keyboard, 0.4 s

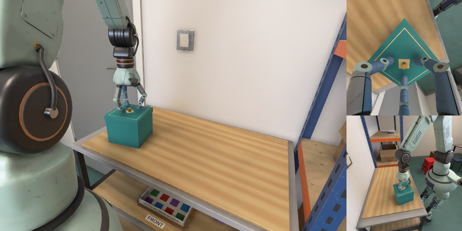R -161 271 649, 1 100 0, -100 1 2, 49, tips 0 -35 146, 27 16 146, -27 15 146. Base. Camera 417, 1 43 90, 100 -3 0

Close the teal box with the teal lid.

> r56 w1 i3 z10 thumb 0 1 1 middle 0 0 1
